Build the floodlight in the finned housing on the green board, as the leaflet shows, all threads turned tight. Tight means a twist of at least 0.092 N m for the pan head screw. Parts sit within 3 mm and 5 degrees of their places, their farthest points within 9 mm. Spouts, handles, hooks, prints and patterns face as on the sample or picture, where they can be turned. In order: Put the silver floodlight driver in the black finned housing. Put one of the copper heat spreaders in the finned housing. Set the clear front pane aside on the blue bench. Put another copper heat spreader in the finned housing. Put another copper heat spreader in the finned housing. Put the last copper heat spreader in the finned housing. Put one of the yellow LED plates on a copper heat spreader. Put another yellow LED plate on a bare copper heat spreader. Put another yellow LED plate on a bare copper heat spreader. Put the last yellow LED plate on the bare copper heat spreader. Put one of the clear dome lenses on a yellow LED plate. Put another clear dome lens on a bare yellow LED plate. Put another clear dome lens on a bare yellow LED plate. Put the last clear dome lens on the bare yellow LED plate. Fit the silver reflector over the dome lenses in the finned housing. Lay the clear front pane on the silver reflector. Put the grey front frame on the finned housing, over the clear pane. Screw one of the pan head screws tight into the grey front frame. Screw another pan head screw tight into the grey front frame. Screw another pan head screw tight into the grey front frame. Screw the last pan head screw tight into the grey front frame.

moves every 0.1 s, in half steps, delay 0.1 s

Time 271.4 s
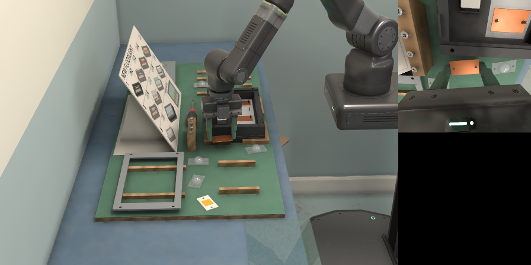C529 R506716635500600500599500514058e557583647

R510468521
R516488542500504500500
R523496563500506500500
R532498588500506500500
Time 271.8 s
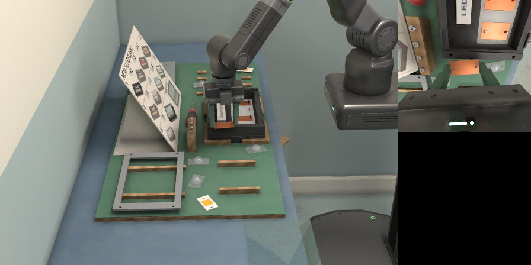C529 R509710642500600500599500512058e562576653

R537498607500508500500
R543498618500508500500
R543498618500508502500
R539498605502508502500
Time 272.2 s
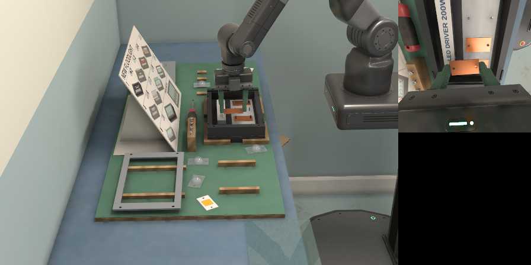C529 R517710666500600499600500506058e563571664

R534500587502508500500
R526508565
R516518544502502500500
R510528523502502500500
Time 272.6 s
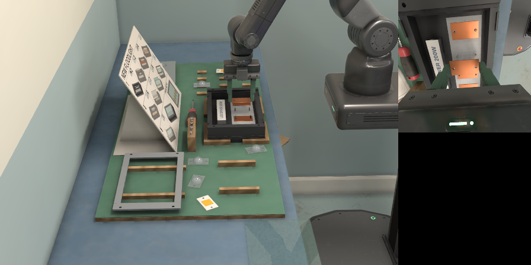C529 R524711683500600500600500502058e564569675

R503532508
R502520502
R502506500
hold
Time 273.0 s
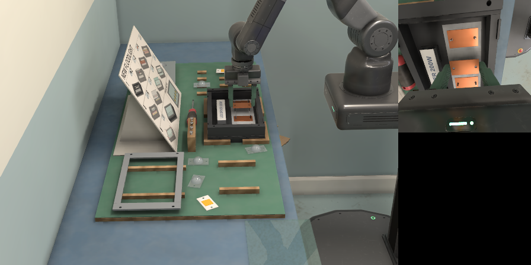C529 R524716685500600500600500501058e559572675

hold
R502504502
R502510502502500500500
R502514500
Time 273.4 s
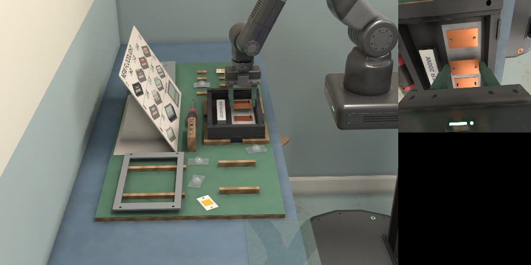C529 R524717685500600501600500501058e559572675

R502514500
R502512502
R502510502
R502506500
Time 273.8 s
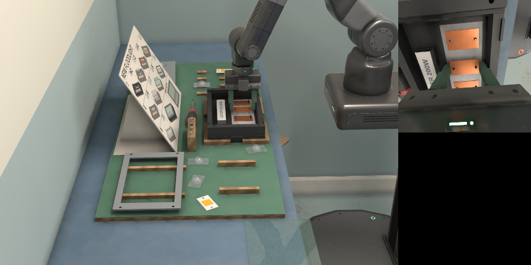C529 R524720685500600501600500501058e556575674

hold
hold
R502500502500500500510
R502500502500500500507
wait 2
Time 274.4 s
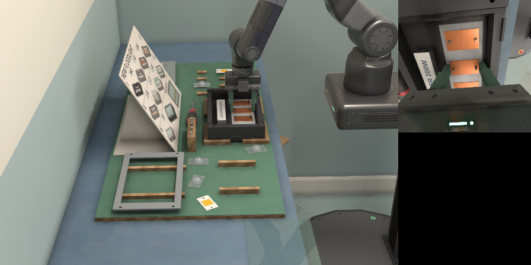C529 R524721685500600501600500501065e555575674

hold
hold
R502482500
R502464500
R502450500
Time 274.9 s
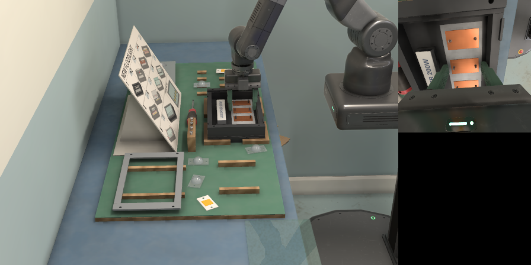C529 R524718685500600501600500501065e556574674

R502446502
R502464510500496500500
R502486524500492500500
R504498546500484498500
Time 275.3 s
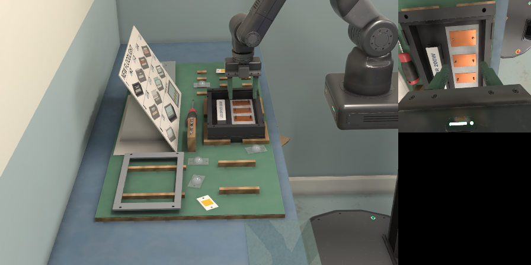C529 R524710686500600501600500503065e564568676

R508500566500474498480
R508500590500464500500
R510498612500454502500
R512498626500450500500
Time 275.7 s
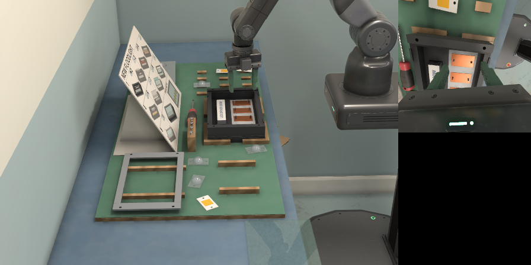C529 R525710703500600501597500525063e564568685

R513498632500448500500
R511500634500446500500
R512500636502444500500
R512500636502446500500
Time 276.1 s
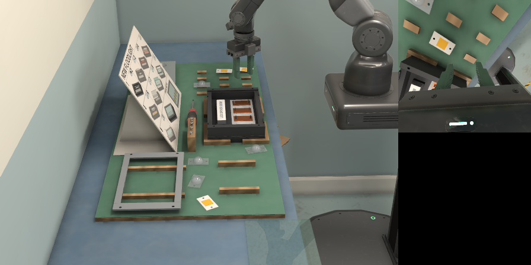C529 R528710732500600500579500562045e563569703

R513498634502446500500
R512498628502448500500
R511502618500452500500
R509512598500460500500
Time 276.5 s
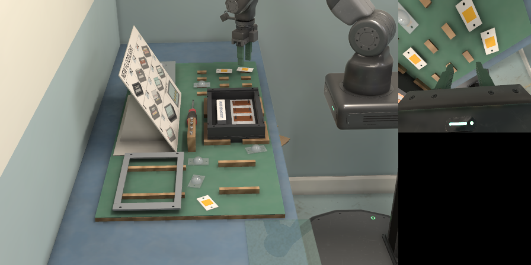C529 R530710761500600499548501587045e565573720

R507520576502468500500
R503520550502478500500
R503516528502488500500
R502508512502494500500
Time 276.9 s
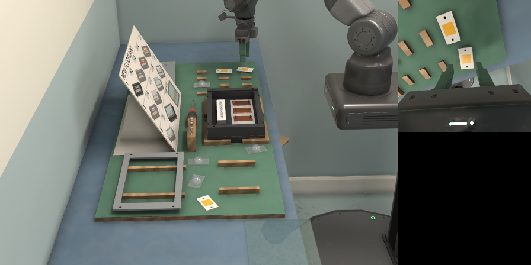C529 R531714776500600499529501596045e563580732

hold
hold
hold
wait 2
R503498495
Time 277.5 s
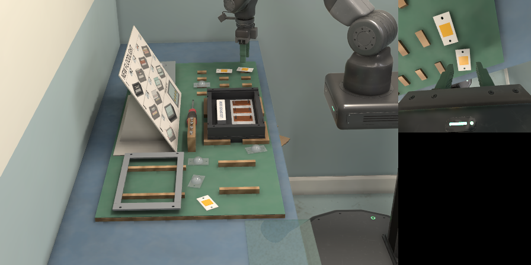C529 R531715778500600500527500596045e563581733

hold
hold
hold
R501518496
R501536496500498502500
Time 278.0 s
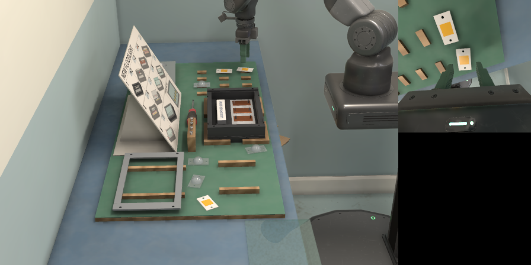C529 R532715777500600500527500596045e563581733

R501542496
R502536498
R504524497
R502510500
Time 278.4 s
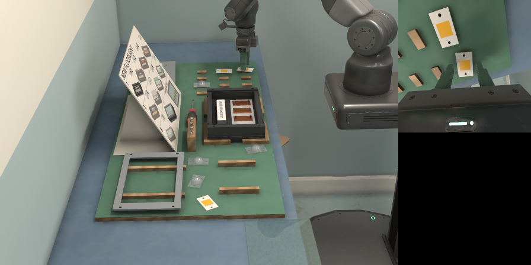C529 R532723777500600500526500596045e559586736

R502502498
R502500498
R502498498500500500484
hold
hold
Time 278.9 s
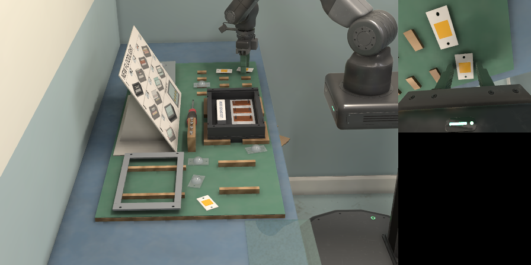C529 R532725777500600500526500596045e558587737

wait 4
R502500498500500500495
hold
hold
R502480500
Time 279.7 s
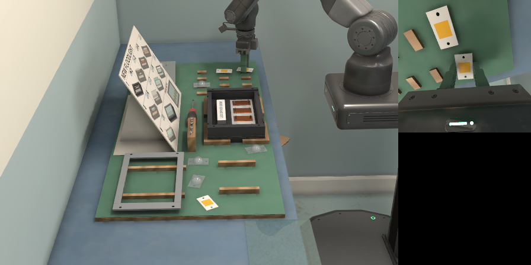C529 R532725777500600500526500596033e558587736

R502458498
R502436487
R499428474500498500500
R498448452500494500500
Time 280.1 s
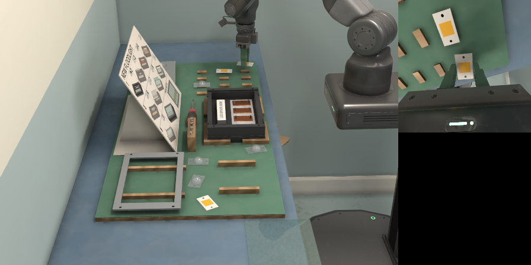C529 R532717776500600500526500596033e562581733

R494476430500492500500
R492492406500492500500
R490496386500490500500
R490498374500488500500
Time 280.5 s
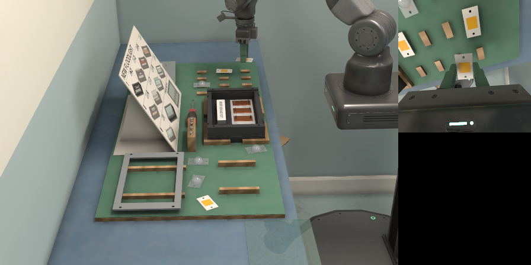C529 R530710761500600500521500598033e564574722

R489498368498486500500
R488498364498486500500
R488498364498486500500
R489500370498488500500
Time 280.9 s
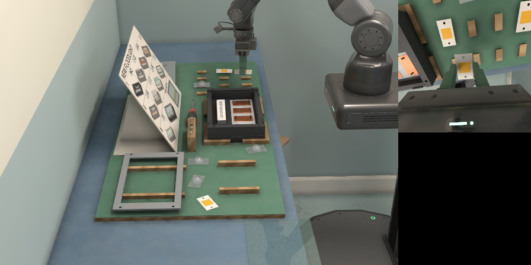C529 R527709733500600500511500599033e563570705

R491500380498488502500
R493498400498490500500
R494500422498492500500
R495508448
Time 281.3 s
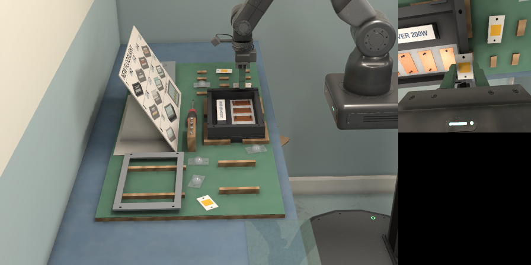C529 R525709707500600500503500600033e563568689

R496518468500498500500
R500528486500498500500
R499532496
R502522500
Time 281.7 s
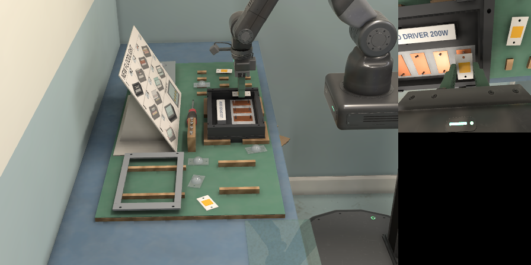C529 R524713698500600500500500600033e560570684

hold
hold
hold
hold
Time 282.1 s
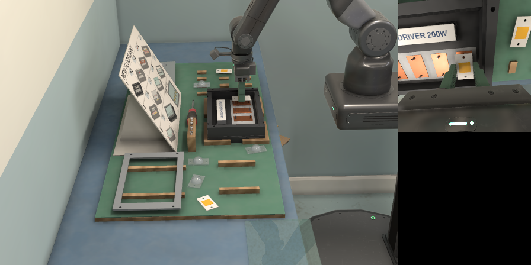C529 R524716698500600500500500600033e558572684

hold
R500500502
hold
R502498502
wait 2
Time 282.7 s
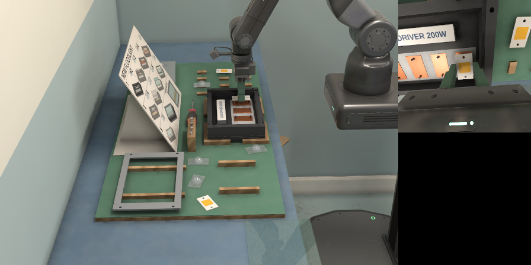C529 R524716699500600500500500600033e557572684

hold
R502504500
R502510500
R502512500
R502512500500500502500
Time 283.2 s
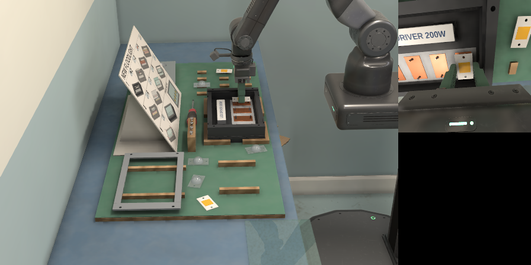C529 R524718699500600500500500600033e556573684

R502512500
R502510500
R502506500
hold
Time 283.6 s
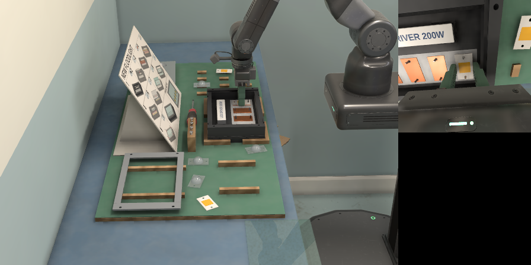C529 R524720699499600500500500600033e554575684

hold
R502500500500500500510
R502500500500500500507
hold
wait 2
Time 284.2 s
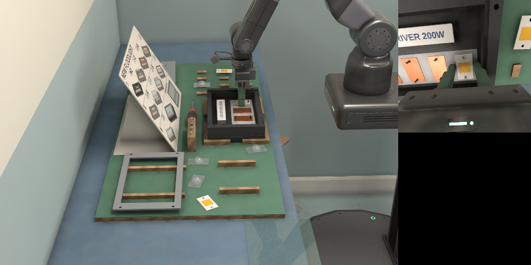C529 R524720698499600500500500600043e554575684

hold
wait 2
R502482500
R502464500
R502452500
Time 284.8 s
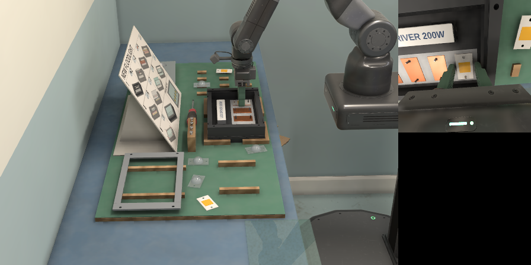C529 R524719698499600500500500600040e555574684

R502450502
R500468510
R498490523
R493504544
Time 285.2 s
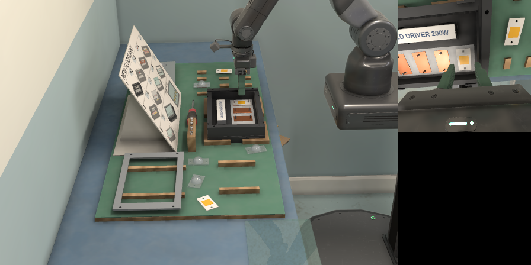C529 R524710699499600500500500600040e563568685

R491506565500502500505
R487506590500504500500
R485506610500504500500
R483506625500504500500
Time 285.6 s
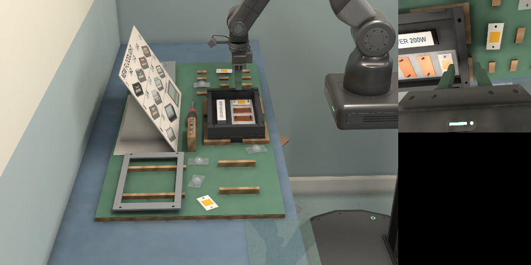C529 R522711713499600500501500600040e560570694

R480506631502504500500
R481506633502504500500
R480504631502504500500
R481504625502504500500
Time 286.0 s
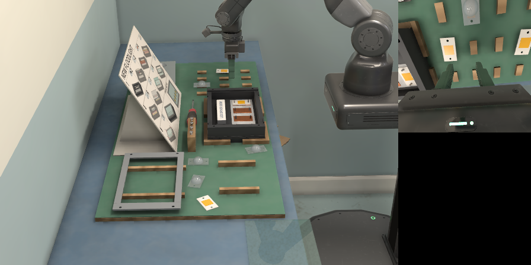C529 R517713742500600499504501600045e557576711

R482506617502504500500
R485504598502504500500
R489502575
R494500548500502502500
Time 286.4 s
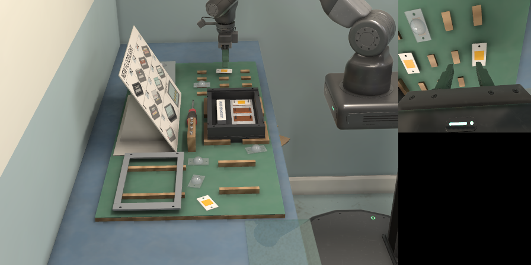C529 R513714768500600499507501600045e554584726

R497500527
R500500510
R500500502502500500500
hold
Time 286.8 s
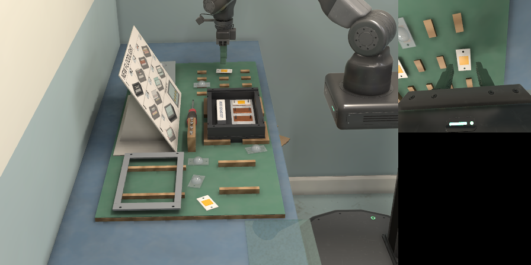C529 R512715775500600499508501600045e554587730

R502498498
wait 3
R501496496
hold
hold
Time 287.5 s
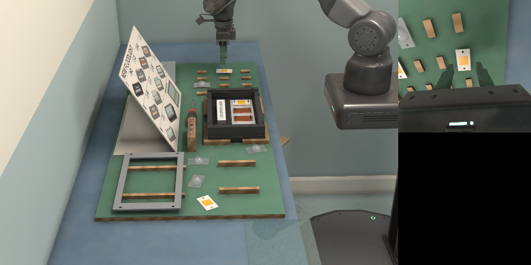C529 R512715775500600500508500600045e554586730

hold
R504518497
R505538495500502500500
R503544495
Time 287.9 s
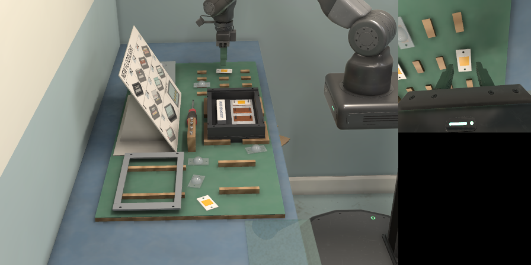C529 R512718775500600500509500600045e553587730

R503536495
R504522497
R502510498
hold
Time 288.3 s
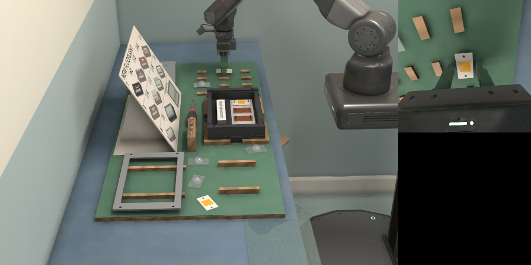C529 R512725774500600500509500600045e550592732

hold
R502498500500500500484
hold
hold
hold
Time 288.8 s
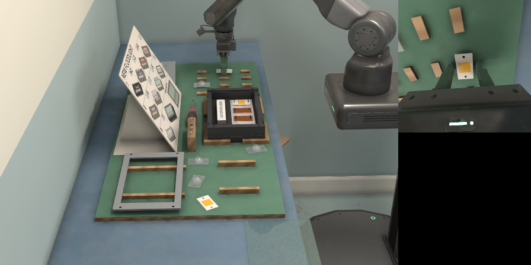C529 R512725775500600500509500600045e550592733

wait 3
R502498498500500500495
hold
hold
R502478498
R502458498
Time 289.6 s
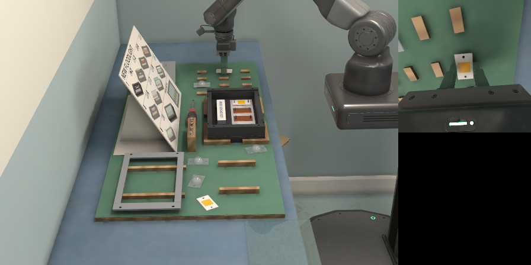C529 R512725774500600500509500600033e550592733

R504438489
R504428479
R507446458
R509474435500498500500
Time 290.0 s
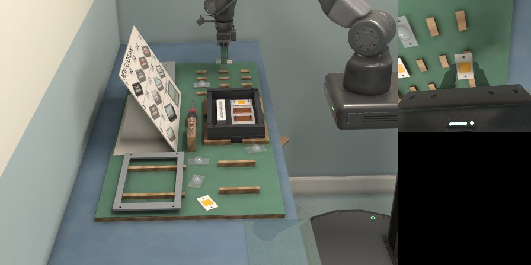C529 R512713772500600500509500600033e555584728

R513492410500496500500
R517496389500496500500
R519498375500496500500
R519498367500496500500
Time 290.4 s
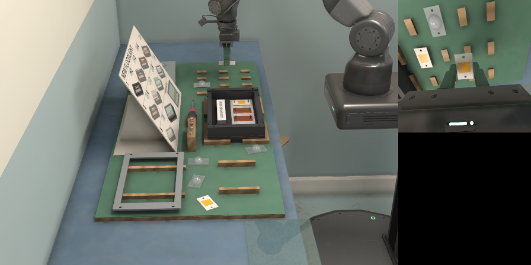C529 R515710754500600500507500600033e558577717

R519498365498496500500
R521498366498496500500
R521500366498496500500
R519500367498496500500
